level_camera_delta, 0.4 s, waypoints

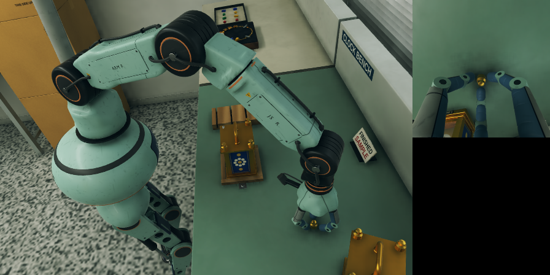R 155 733 442, 0 100 -1, 94 1 35, 28, tips 0 -22 146, 19 10 147, -19 11 146. Base. Camera 755, -11 66 74, 99 17 0

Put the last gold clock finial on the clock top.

R500500500500500500485t500509500i493497500m507497500 B500500500
